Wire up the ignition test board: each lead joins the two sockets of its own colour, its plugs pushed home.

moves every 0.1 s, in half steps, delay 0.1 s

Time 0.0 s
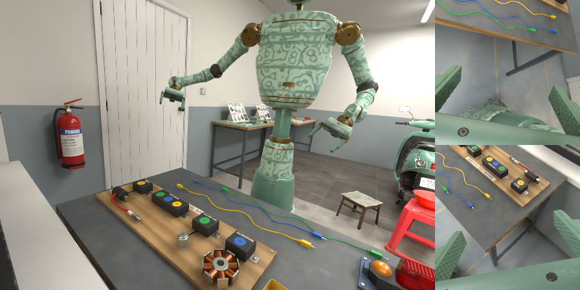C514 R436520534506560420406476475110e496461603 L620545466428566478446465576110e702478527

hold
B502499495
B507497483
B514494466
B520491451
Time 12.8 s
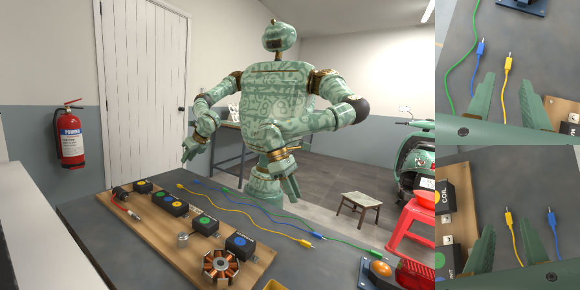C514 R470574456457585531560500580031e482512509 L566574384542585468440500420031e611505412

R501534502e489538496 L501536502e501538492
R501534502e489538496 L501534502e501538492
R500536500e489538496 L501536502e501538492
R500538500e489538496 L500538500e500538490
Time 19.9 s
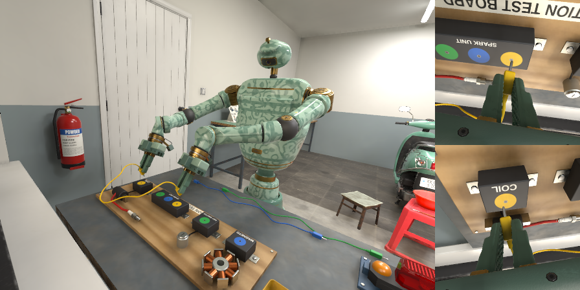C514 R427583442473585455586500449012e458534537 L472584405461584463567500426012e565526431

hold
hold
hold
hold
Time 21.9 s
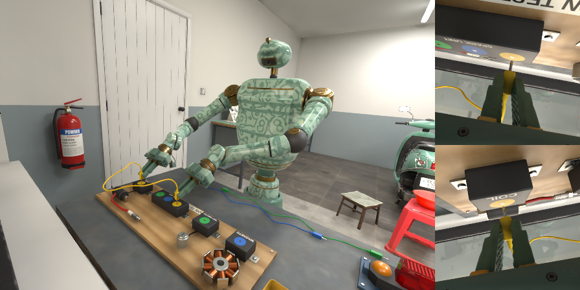C514 R427587440456553428586500449012e464547551 L471586403437552442567500426012e575537428

L501498502
hold
hold
hold
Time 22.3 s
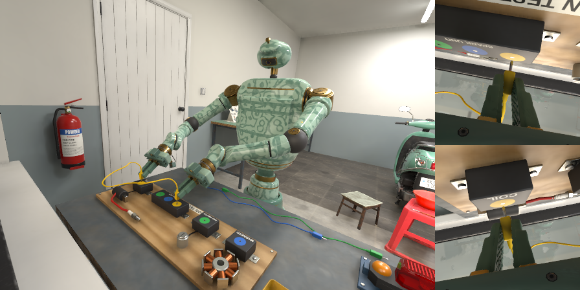C514 R427587440456554428586500449012e464547551 L471586403437552442567500426012e575537428

R500502500 L500502500
R500506500 L500506500
R500510500 L501510502
R500510500 L501510502
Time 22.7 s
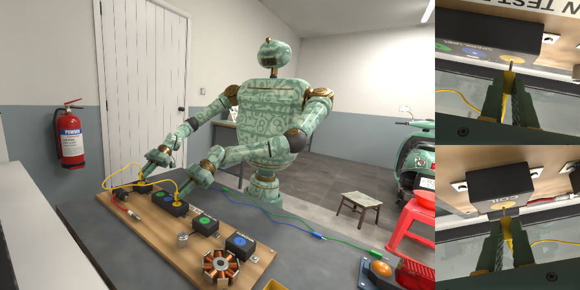C514 R427588440456554428586500448012e464547550 L471587403437552442567500426012e574537429

R500510500 L500510500
R500510500 L501510502
R500514500500500500500 L500512500
R500516500 L500516500
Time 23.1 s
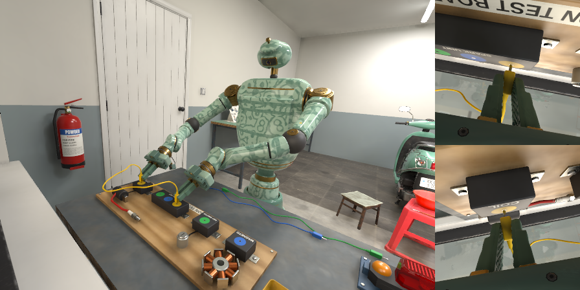C514 R427590440456553427586500449012e465548550 L471589403437551442567500426012e574538430

R500516500 L500514500
R500520500 L500518500
R500522500 L500522500
R500526500 L500522500
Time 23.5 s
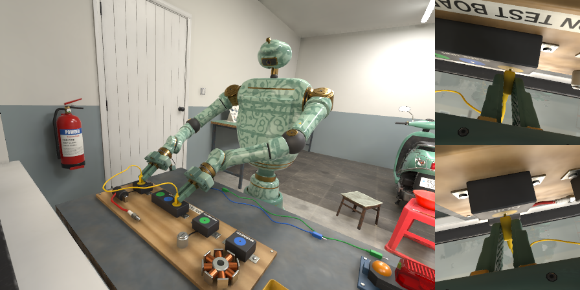C514 R427591440456552427586500449012e466549550 L471590403436551442567500426012e574539431

L500518500
hold
R500518500
hold
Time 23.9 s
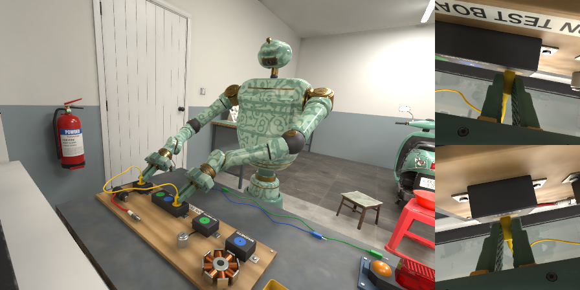C514 R427592440456551427586500449012e466550549 L471591403436550442567500426012e574539431

hold
R500510500 L500510500
R500500500 L500498500
R500496500 L500496500
hold
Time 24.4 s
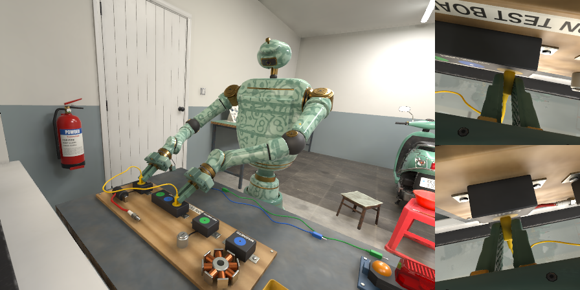C514 R427592440456553427586500449012e466549550 L471591403437552442567500426012e574539431

hold
hold
hold
R500496500500500500513 L501496502500500500513
R501496502 L503496503
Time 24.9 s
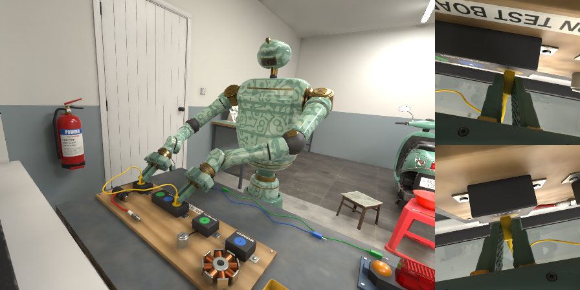C514 R427592440457553428586500449012e465549550 L471591403437552443567500426012e574539431

R509492514 L512490511e511496488
R514484527 L524484519e522498479
R522470542504496502500 L539470528499502496500e536496468
R527458555510492502503 L549460537500508490503e543490462
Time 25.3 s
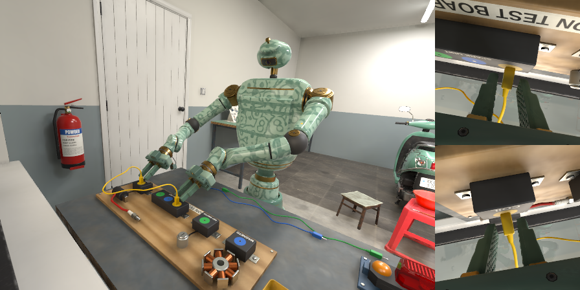C514 R428590442457554428586500449025e465549553 L473589405437552443567500426025e576538428

R529458557518488503500 L552458538500514482500
R523460553524484504500 L548462533501518473500
R518464550528480505500 L546466527501518470500
R515464550529478504500 L546464524501518470500
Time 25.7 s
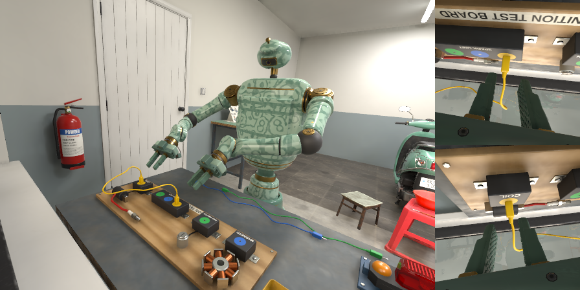C514 R434581454461560431589508456028e459541564 L483581413439560448560492420028e585535420

R514462548529480504500 L548462523501520470500e519456469
R511462548527480504503 L545462520500520472503e515452472
R506468539524484504500 L537470513501516476500
R503476529517488502500 L526478510502510483500
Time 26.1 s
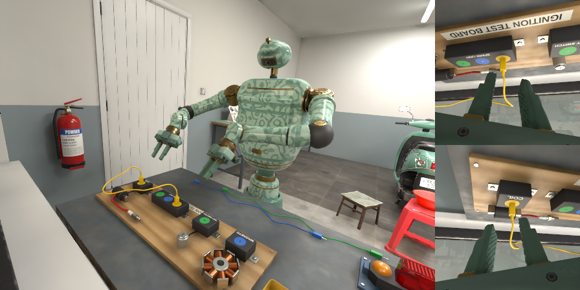C514 R437574464468572439594518472031e454530570 L493573417446572456546481413031e589526414

R500488516510494500500 L515488503502506490500
hold
L500498500499500498500
hold
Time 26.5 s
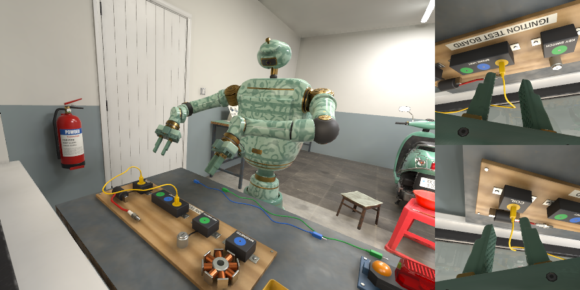C514 R437571468470577443595521479031e453526571 L497570418449576460539479411031e591523412

hold
B500501500
R503498500 B500509500
B499522500
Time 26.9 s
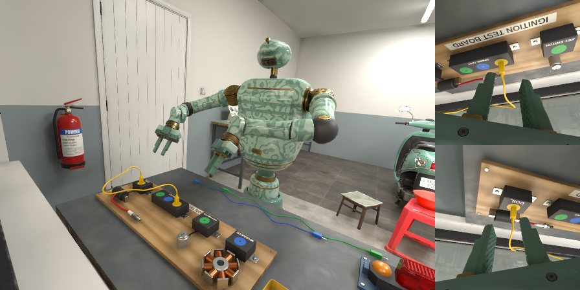C514 R437571468471577443595521479031e453526571 L496570418450576459540478411031e590522412

B498533501
B498536501
B498529501
B499515500
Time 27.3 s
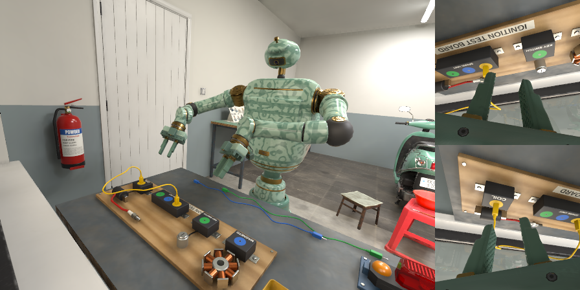C514 R447570460471577443595521479031e462526564 L507570411450576459540478411031e600522405

R494502505
hold
hold
hold
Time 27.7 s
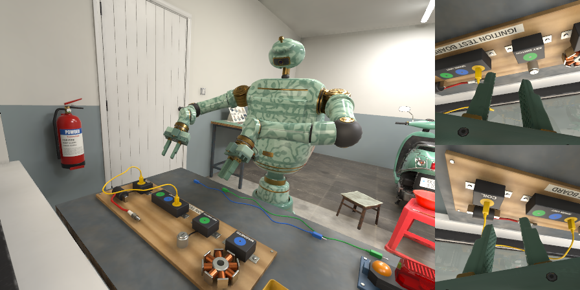C514 R449571459471577443595521479031e465526562 L509570409450576459540478411031e603523403

hold
hold
hold
hold
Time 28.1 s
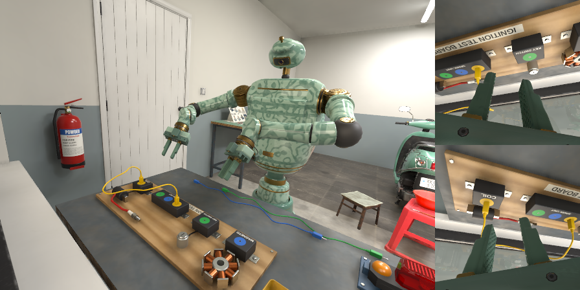C514 R449571458471577443595521479031e465526562 L509570409450576459540478411031e603523403

hold
R517498499506496501500 L523498494501504494500
R536496496513492503500 L548496486500508487500
R558494491518486503500 L575494475500512482500
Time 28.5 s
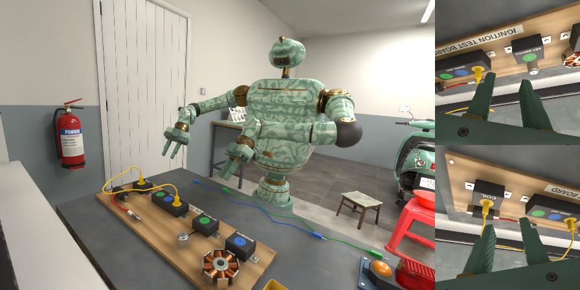C514 R450571458471578444596521480031e465526561 L511570409451577459539477411031e604522402

R570494491524482504500 L595496468501518476500
R578498490528480506500 L606496465501520470500
R578498491529480507500 L609500465500520469500
R579500492531480506500 L609502465500520469500
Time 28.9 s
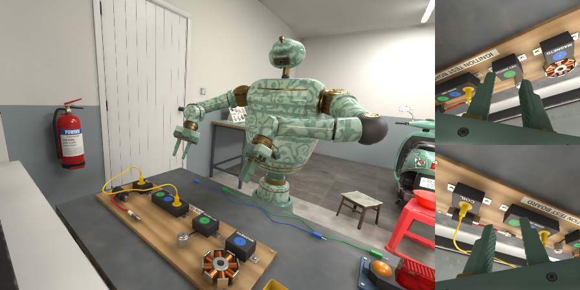C514 R464570456475585454596527496031e464527553 L529569403459584465524473407031e619517397

R579502492529480504500 L610504467502520467500
R576506492529480504500 L609506465502520467500
R573510494532478505500 L607508466502522467500
R570512494532478505500 L603512467502522467500
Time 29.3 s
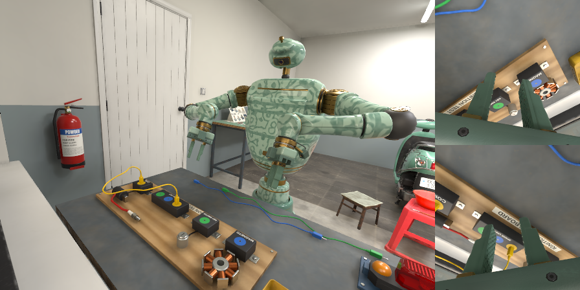C514 R480570455476592469594529516031e465526538 L551570396474592470504470405031e635512395

R570512494531480506500 L600514467502522467500
R567514494531480506500 L598516468502520467500e548484507
R566518495531478506500 L597518470502520467500e543486508
R561520496529478504500 L592522471502520467500
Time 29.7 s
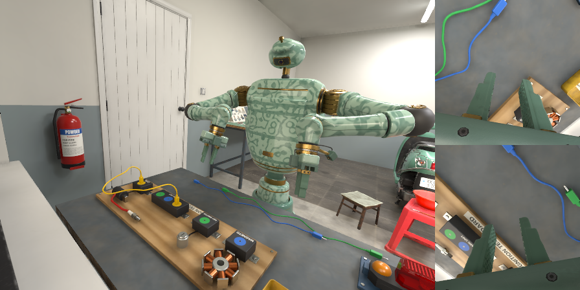C514 R495573453476596488589527537031e469524521 L572573389492596474482473406031e648508396

R560522497529480504500 L588524472500522469500
R557524497531480506500 L584524473499522467500
R556528495531478506500 L582526474499520467500
R553530495529478504500 L579530474502520467500
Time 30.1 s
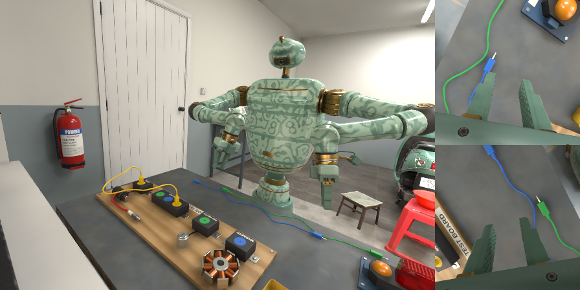C514 R507578452472596505581520555031e477523505 L591578383510596474461480410031e656508398

R551532496529478504500 L578534475502520467500
R550534498529480504500 L575534475500520469500
R546536499529480504500 L570536478500520472500
R536532499524482504500 L556530483501518476500
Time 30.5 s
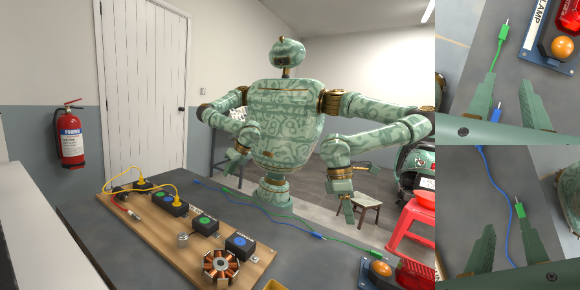C514 R518585451467592522570509571031e489524493 L608585377528592472445491417031e660510400

R526522500515488503500 L537522488500512482500
R513510500508494501500 L518510493500506490500
hold
L501500502
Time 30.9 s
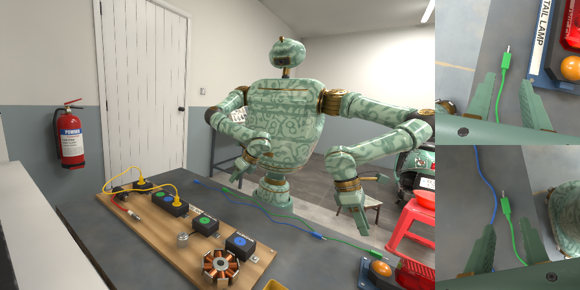C514 R524590451462587530563500578031e498526487 L616590374537588469437500422031e660512401

R501500502
R498504504498500501487 L503504500
R485524513 L515522490
R469548523e484544534 L529544481
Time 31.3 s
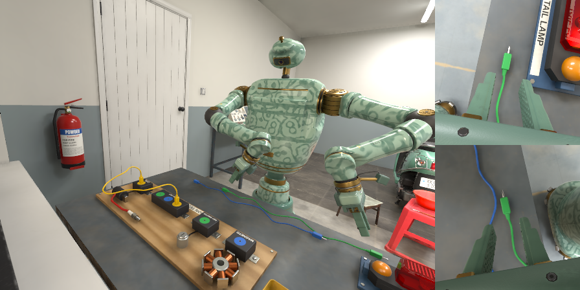C514 R524591451462587530563500578031e498526487 L616591374537588469437500422031e660512401

R465562526e485556541 L532560479499498498500
R468562524500498500500e491552539 L529560481
R480544514 L518544488
R492524506 L509524495
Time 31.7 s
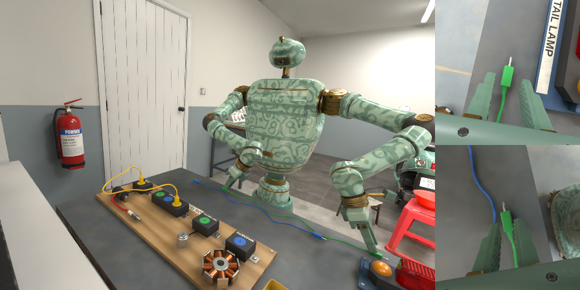C514 R517602456462587530563500578018e495536494 L622602370539587469438500422031e661516401

hold
hold
hold
L498500501500500500491
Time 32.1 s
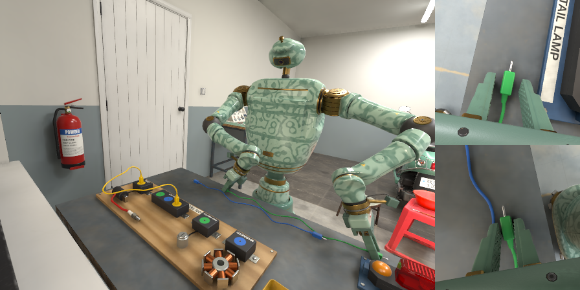C514 R516605456462587530562500578018e496538496 L624605369538587469438500422031e660517402

hold
hold
L501500502
R500500500500500500482 L501500502501500502478
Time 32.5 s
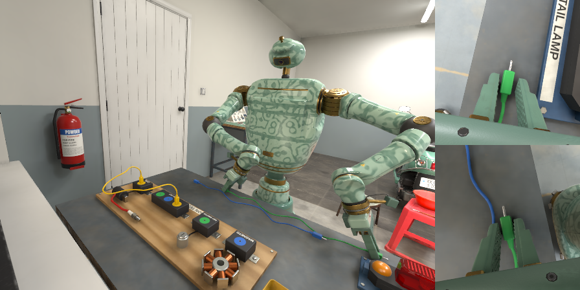C514 R516605456462587530562500578018e495538496 L623605369538587469438500422022e660517402

hold
hold
hold
hold
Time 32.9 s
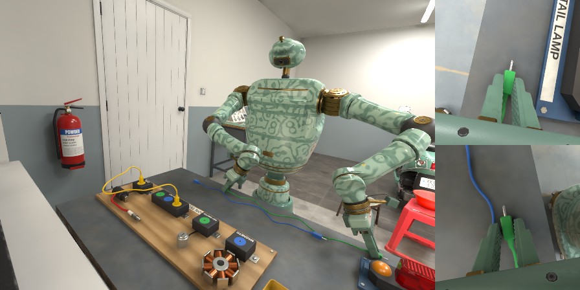C514 R516606456462587530562500578012e496538496 L623605369538587469438500422012e660517402

hold
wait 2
R501480502 L500482500
R500460500497502500500 L496460501498498501500
R495432497490510498500 L484432506499490508500
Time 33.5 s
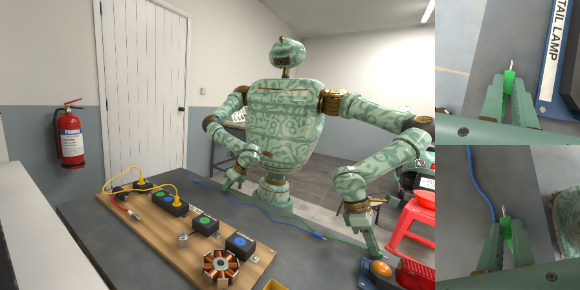C514 R516603456462588529562501578012e495537496 L623603369538587469438499422012e661516402

R488414495483520496500 L469414510500480518500
R480408491478526495500 L452410511499476524500
R474414488476528496500e453446518 L439416514500474526500e498466494
R469422484475528495500 L426424517500472526500
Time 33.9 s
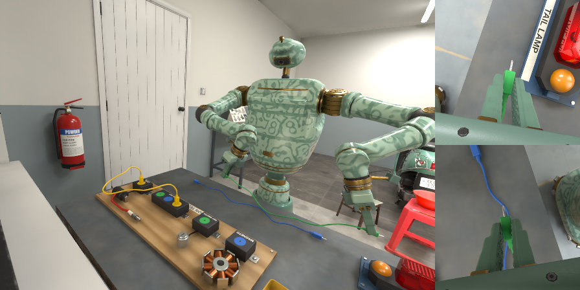C514 R513586455468592522573509568012e486525496 L616586371529592473449491414012e665510402

R462430482475528495500 L416430517499472524500
R458436480476526496500 L407438519499474524500
R457444479476526496500 L403444520499474524500
R453452477476526496500 L398452521499476524500
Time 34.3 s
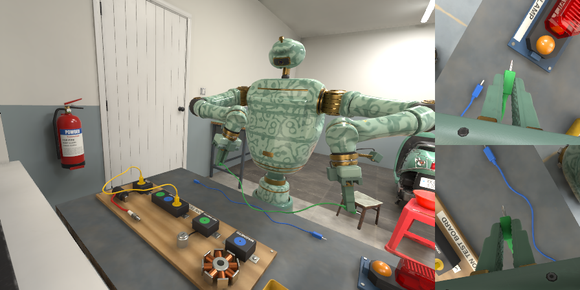C514 R505571451474596511585517550012e477516502 L598572375517596477470483406012e659505399

R450460477478524495500 L396460521499476524500
R450466477478524495500e481502531 L393466521499476524500
R448472475477524498500 L392472519499476524500
R446478475477524498500 L390478521499478524500
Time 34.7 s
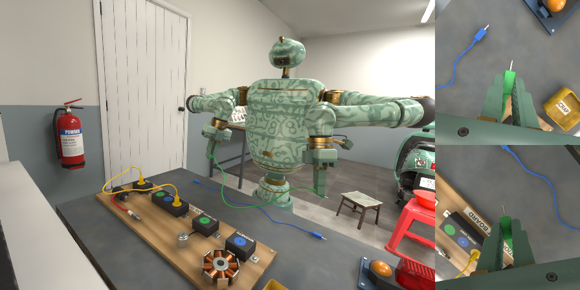C514 R495563446479598499593520530012e472514509 L575563379505598479490479403012e647502395

R446482475476524496500 L390482521499478524500
R444488473476524496500 L389488519499478524500
R444492473477522498500 L387492517499476524500
R445498470476524496500 L386498516499476524500
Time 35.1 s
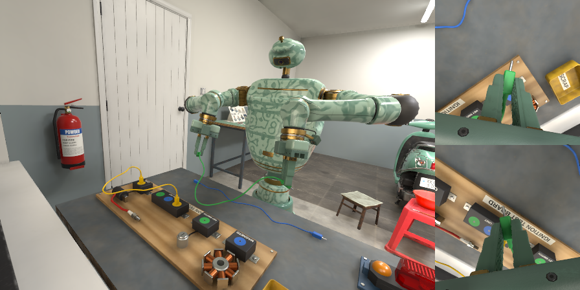C514 R483560440480597487597521510012e470515514 L552560383492597478510479403012e631502394

R445504470476524496500 L388504515498476525500
R442512470476526496500 L389514513498476525500
R443518469473526496500 L391520509498474525500
R445528468473526496500 L394528507497474528500
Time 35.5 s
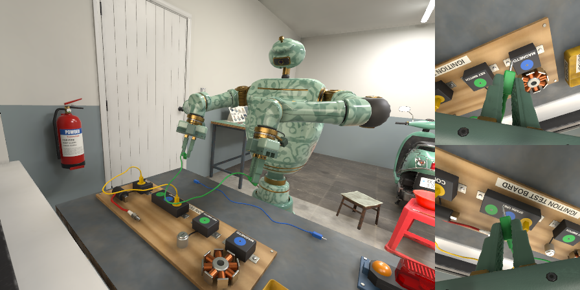C514 R471562433480594474598518488012e469519518 L528562386480595475531482407012e614505396

R448534468473528496500 L400534505497474528500
R452542467473528496500 L411544498497474528500e440534528
R456550469472528497500 L421552495497472528500
R462560469472528497500 L434560489497472528500
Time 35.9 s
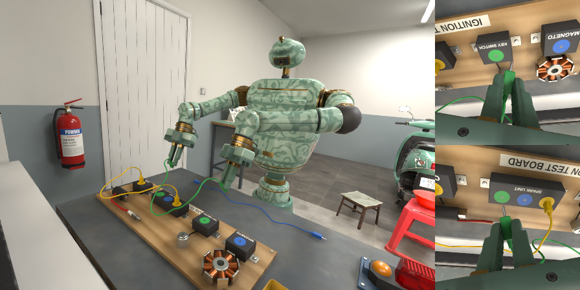C514 R460570427476589462594510466012e470526520 L508570386467589469552490415012e599511402

R469562471473526496500 L449564485496474527500
R479552478479520497500 L467554485497480521500
R489538486486514499500 L484540490497488515500
R498520494 L496520493498494507500
